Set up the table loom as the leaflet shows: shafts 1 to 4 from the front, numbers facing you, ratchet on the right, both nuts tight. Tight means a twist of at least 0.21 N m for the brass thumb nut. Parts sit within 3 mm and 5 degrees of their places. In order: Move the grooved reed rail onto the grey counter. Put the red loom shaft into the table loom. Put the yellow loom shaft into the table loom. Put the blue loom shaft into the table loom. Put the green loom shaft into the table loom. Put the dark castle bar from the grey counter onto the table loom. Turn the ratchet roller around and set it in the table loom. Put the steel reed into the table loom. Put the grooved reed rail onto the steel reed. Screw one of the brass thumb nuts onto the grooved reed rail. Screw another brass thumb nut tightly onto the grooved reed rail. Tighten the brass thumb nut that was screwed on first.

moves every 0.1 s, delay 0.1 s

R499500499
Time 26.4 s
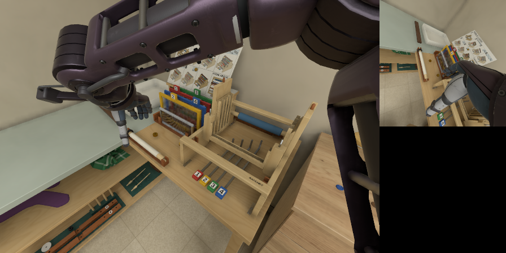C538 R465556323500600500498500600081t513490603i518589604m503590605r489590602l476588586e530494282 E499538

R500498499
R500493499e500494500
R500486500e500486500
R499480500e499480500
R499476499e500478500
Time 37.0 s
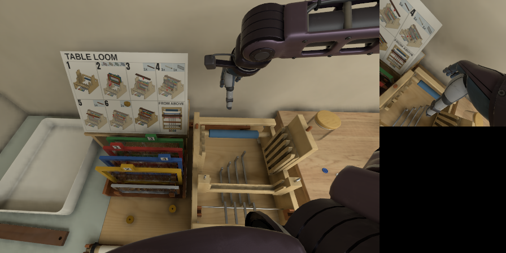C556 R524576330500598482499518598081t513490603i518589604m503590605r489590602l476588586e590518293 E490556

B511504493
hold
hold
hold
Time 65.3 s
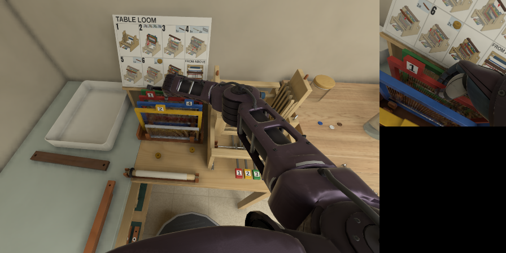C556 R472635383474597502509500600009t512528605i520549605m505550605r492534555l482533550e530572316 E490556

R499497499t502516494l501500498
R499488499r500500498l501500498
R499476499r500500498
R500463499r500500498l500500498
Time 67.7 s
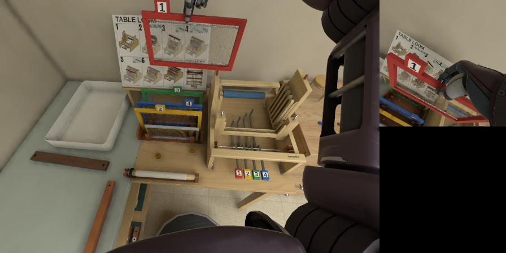C556 R500548378477597503508499600007t512530604i520549605m506550605r492534548l482534544e561517311 E490556

R554499489500500498500e542506481
R555500490e540508480
R555500490500500498500
R555502491499500498500
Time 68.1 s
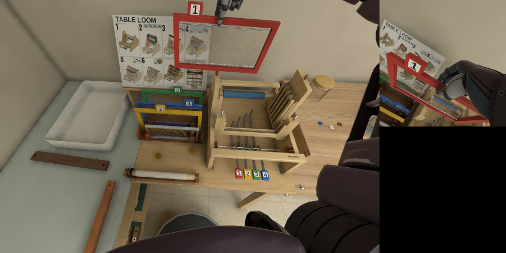C556 R522548375478598503508499600007t512530604i520549605m506550605r492534548l482534544e578519304 E490556

R555503491
R554504493
R551505493500500499500
R543505495
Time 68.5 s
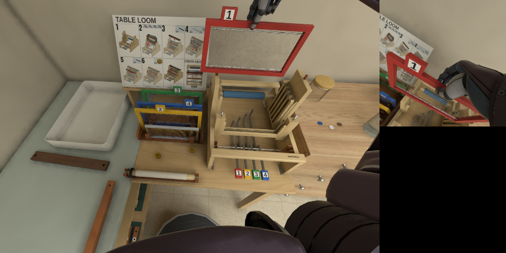C556 R545550372480598502508500600007t512530604i520549605m506550605r492534548l482534544e591525295 E490556

R532505496e514506485
R521503497
R512501498
R505500499
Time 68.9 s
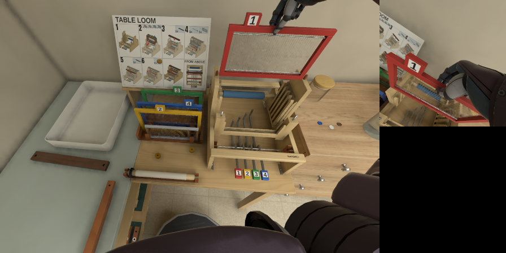C556 R560553371480598502508499600007t512530604i520549605m506550605r492534548l482534544e597528289 E490556

R502500499
hold
R500499498
hold
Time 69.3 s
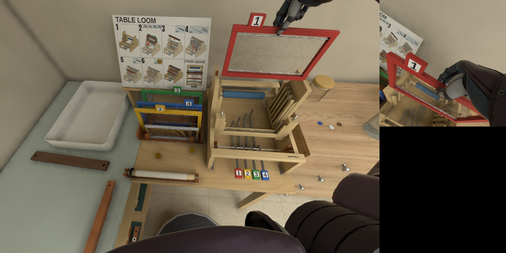C556 R562553371480598502508500600007t512530604i520549605m506550605r492534548l482534544e598529289 E490556

hold
hold
hold
hold
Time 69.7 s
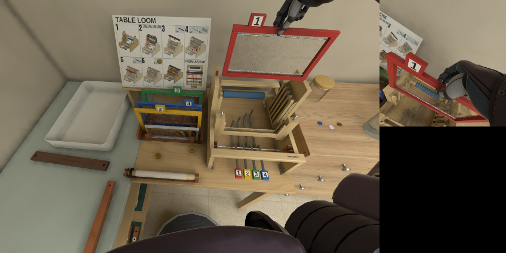C556 R562553371481598502508500600007t512530604i520549605m506550605r492534548l482534544e598529288 E490556

R498498499
hold
hold
hold
R503508498501501500500
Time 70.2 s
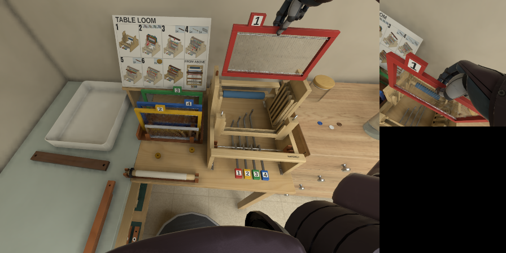C556 R562553371481598502508500600007t512530604i520549605m506550605r492534548l482534544e598529289 E490556

R506518498502502500500
R506529498
R503534499
R500532499t503515495m499492497r500501499l500501499
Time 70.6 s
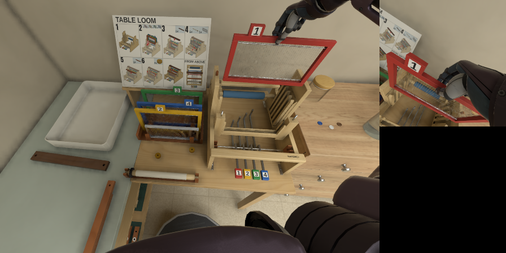C556 R564561371480598504510498599007t512530604i520549605m506550605r492534548l482534544e600532287 E490556

R499526499
R499518498
R499511498
R499505499t502516494r499501500
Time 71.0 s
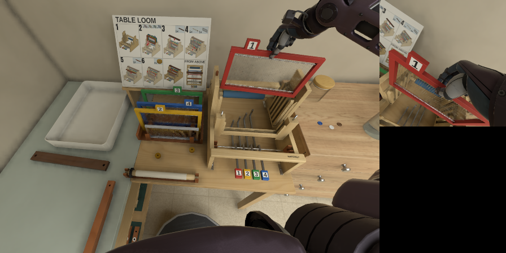C556 R564572371481598504510498599007t513530604i520549605m505549605r492535547l482535543e602536286 E490556

R499502499
hold
R499500499
hold
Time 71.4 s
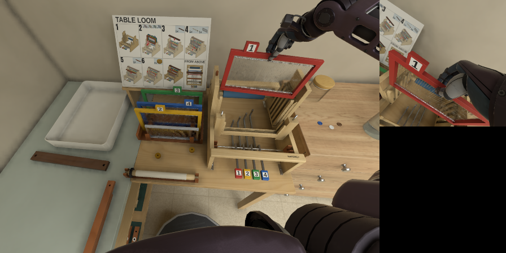C556 R564573371480598504510498599007t513530604i520549605m505549605r491536547l482535543e602537286 E490556

hold
hold
R500498498500499499500
R502499498501498499500
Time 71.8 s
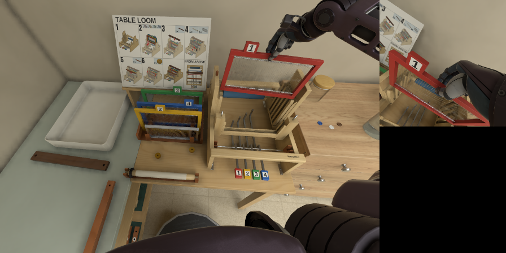C556 R564573371481598504510498600007t513530604i520549605m505549605r491536547l482535543e602537286 E490556

R503503499501497500500
R502508499
R501512499500499500500
R500513499
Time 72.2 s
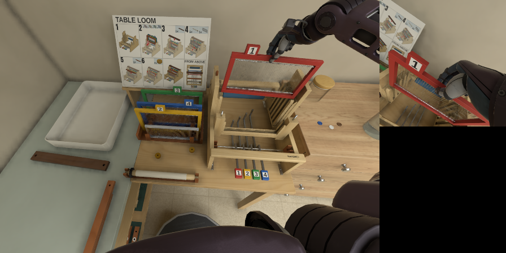C556 R565575371480598504507497600007t513530604i520549605m505549605r491536547l482535543e602538285 E490556

R499513499
R499513499
R499508498
hold
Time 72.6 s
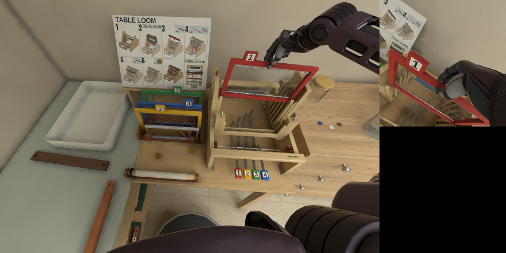C556 R566581371481598504506497600007t513530604i520549605m505549605r491536547l482535543e603540285 E490556

R499499499
Rt501516494
hold
R497504499500499499500
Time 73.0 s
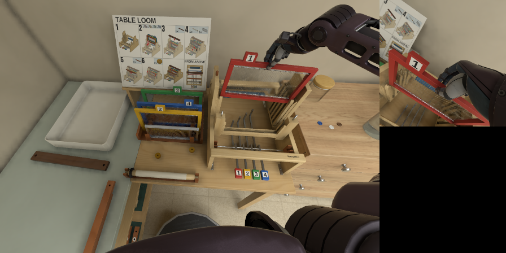C556 R566581371481598504507497600007t513530604i520549605m505549605r491536547l482535543e603540285 E490556

R494513499500499497500e498500503
R491522499500500495500e496499506
R490525500500500495500e495502508
R492529499500500496500
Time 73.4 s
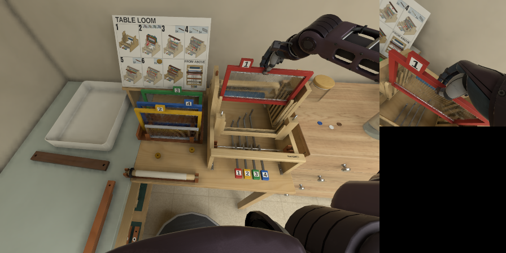C556 R564588371485599504506497600007t513530604i520549605m505549605r491536547l482535543e602540286 E490556

R496533499
R499536499500500499500
R500536499
R499536499
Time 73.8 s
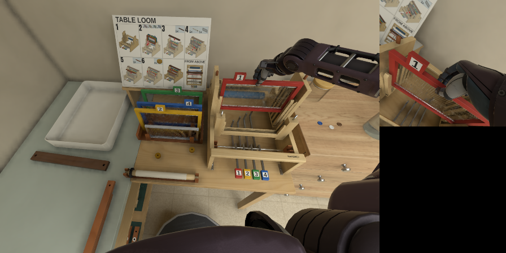C556 R563602371488599503506497600007t513530604i520549605m505549605r491536547l482535543e600543289 E490556

R499537499
R499533499
R499524498e497506504
R499517498
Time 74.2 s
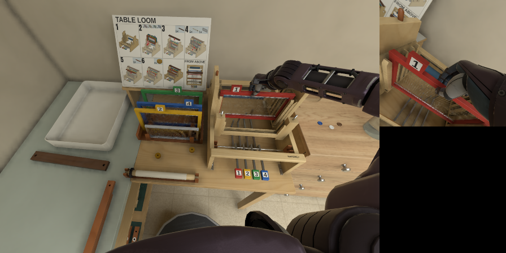C556 R563616371488599503506498600007t513530604i520549605m505549605r491536547l482535543e599548291 E490556

R499510499
R499507499
hold
hold
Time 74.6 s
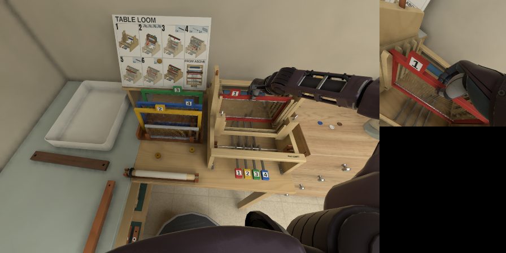C556 R563620371488599503506497600007t513530604i520549605m505549605r491536547l482535543e598550292 E490556

hold
Rt500508497i499497499m500496498
Rt500499500i500499500m500499500
Rt500498500i500502500m500502500
Rt500496500i500504500m500504500
Rt500495500i500507500m500507500r500500501l500500501
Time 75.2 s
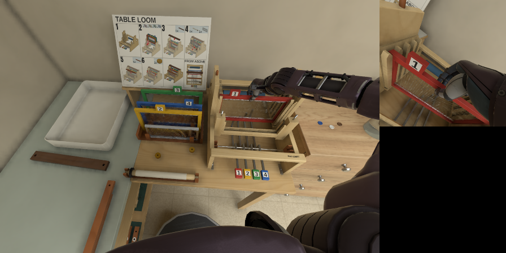C556 R563620371488599503506497600011t513527604i520551605m505551605r491536547l482535543e598550293 E490556

Rt500495500r500499504l501498502
Ri500503500r500499503l500498504
Rm500501500r500499505l500499503
Rr500500503l500500502
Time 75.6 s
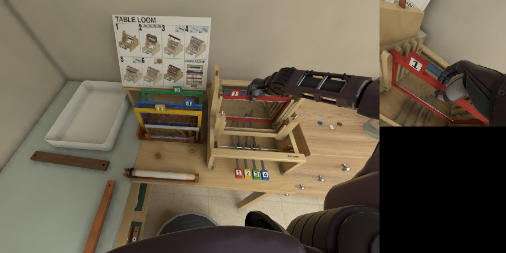C556 R563620371488599503506497600022t513522604i520557605m505557605r491535550l482533546e598550293 E490556

R499499499r500501503l500501503
R499492499r500500502
R499481499l500500501
R497467499l501500501
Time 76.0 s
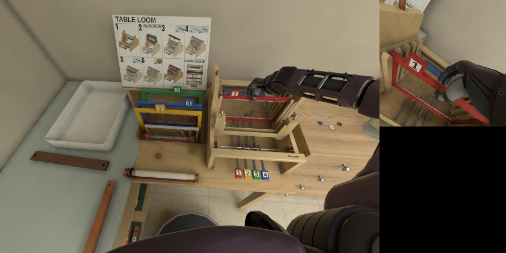C556 R563618371488599503506497600022t513522604i520556605m505557605r491535554l481534549e598549292 E490556

R492456498r500499501
R483452497
R471455497500500501500l500499501e497484503
R459465496499500502500e491483510
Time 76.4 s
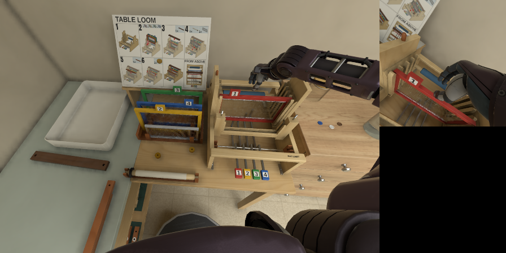C556 R560604371488599504506497600022t513522604i520556605m505557605r491534555l482534549e600545290 E490556

R451477496499500502500
R445487495499500502500
R444495495500500503500
R443499494500500503500
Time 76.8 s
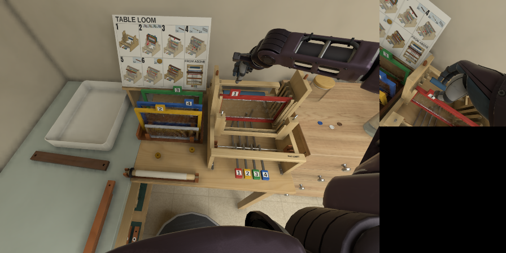C556 R542593369485599503506498600022t513522604i520556605m505557605r491534555l482533550e594539296 E490556

R443500494500501503500e471497525
R443499494500501503500e469495524
R443500494500500503500e465497524
R443500494e462498523
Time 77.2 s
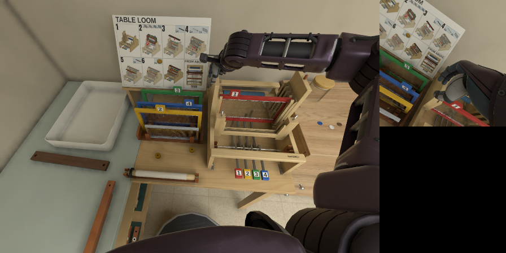C556 R516593367481598503507498600022t513522604i520556605m505557605r491534555l482533550e582538306 E490556

R443500494500500502500
R443500494500501503500
R444502494500501503500
R447510494500500503500e459508514
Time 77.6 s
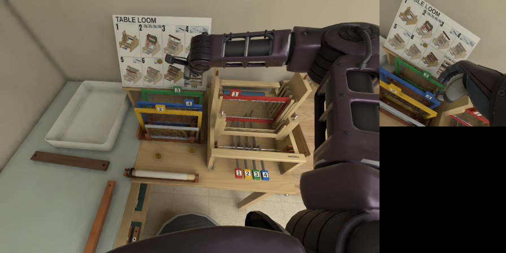C556 R493594364477597502508499600022t513522604i520556605m505557605r491534555l482533550e566538315 E490556

R451522494e458514512
R463536496500500502500e467521508
R477547497
R490552498
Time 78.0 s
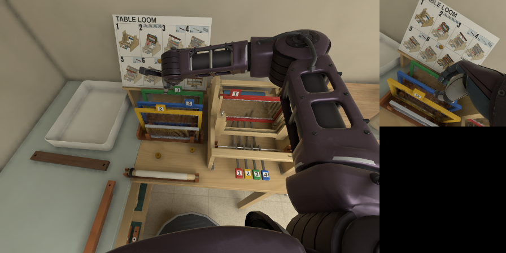C556 R476604363475597502508500600022t513522604i520556605m505557605r491534555l482533550e550543320 E490556

R497555498
R499551499e490530498
R500543499
R500532499
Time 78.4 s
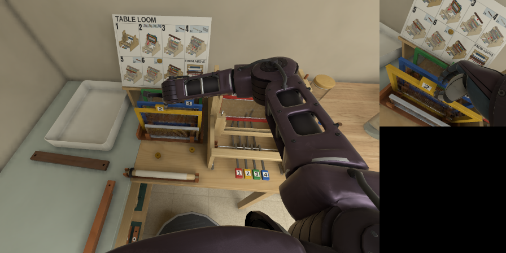C556 R474625363474597502508500600022t513522604i520556605m505557605r491534555l482533550e545557320 E490556

R500525498
R500516498
hold
R499501499
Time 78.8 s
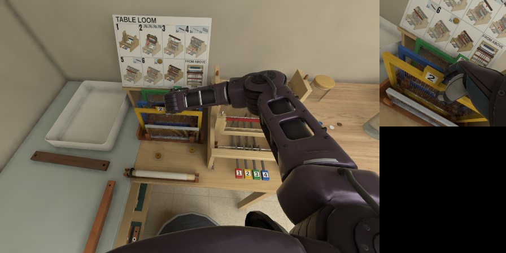C556 R475635363474597502508500600022t513522604i520556605m505557605r491534555l482533550e543564319 E490556

R499499499
hold
Rt500505500i500496500m500495500
hold
Ri500496500m500495500
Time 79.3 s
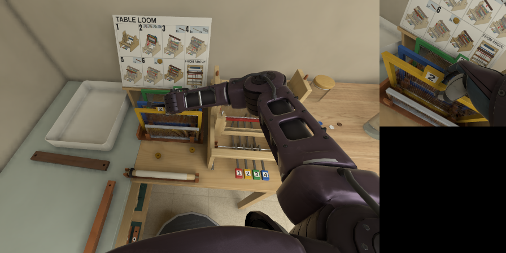C556 R474635363474597502508500600018t513524604i520555605m505555605r491534555l482533550e543565319 E490556

Rt500504500i500496500m500495500
Rt500504500i500496500m500495500
Rt500504500i500496500m500494500
Rt500499500i500495500m500500499
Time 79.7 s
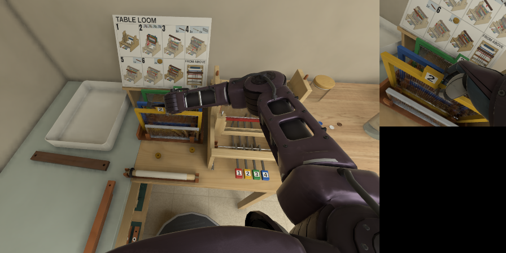C556 R475635363474597502508500600010t513527605i520551605m505550606r491534555l482533550e543565319 E490556

Rt500502499i499499500m500498499
Rt501509497i499498499m500496498l501500499
Rt501515495i499497498m499493497r500500498l501500498
R499498499t502518494i499494497m499491496
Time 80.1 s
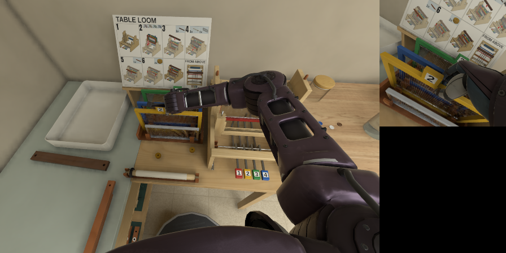C556 R475635363474597502508500600009t513528604i520549605m506549606r491534555l482533550e543565319 E490556

R499488499t501516495r500500497l501500498
R499476499l501500498
R499462499r500500498e507475504
R499453498r500500498l500500498e508467504
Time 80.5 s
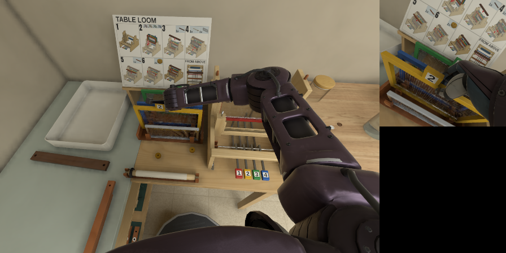C556 R475631363474597502508500600007t512529604i520549605m505549606r492534553l483533547e544562319 E490556

R499445498
R499443499r500500498l500500498
R500442499
R499441499r500501498l500501498e504465499
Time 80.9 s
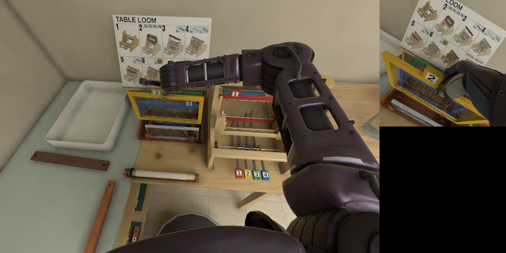C556 R474607363474597503508500600007t512529604i520549605m505549606r492533550l482533545e547549320 E490556

R499441499e504463497
R499441499e502466496
R499442498e502467494
R499440498r500501499l500501499e499461492
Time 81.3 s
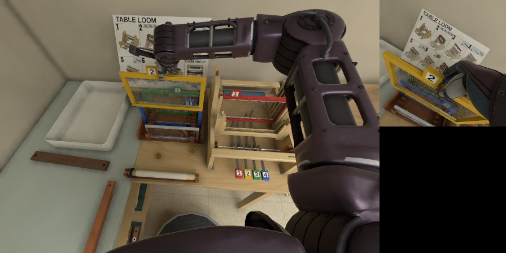C556 R475587363474597502508500600007t512529604i520549605m505549606r492534549l482534544e549536319 E490556

R499441498e497454488
R500441499e497456486
R507444501e503465486
R518449503r500501499e510469484
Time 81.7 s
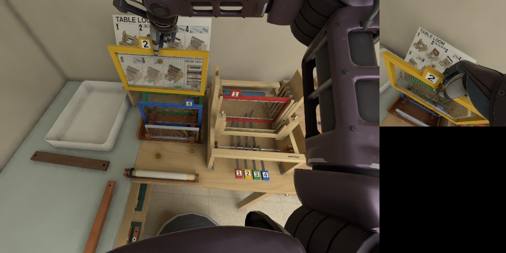C556 R475561363474597502508500600007t512529604i520549605m505549606r492535548l482535543e549519315 E490556

R535466506e524480485
R548482509
R555494511
R556497511
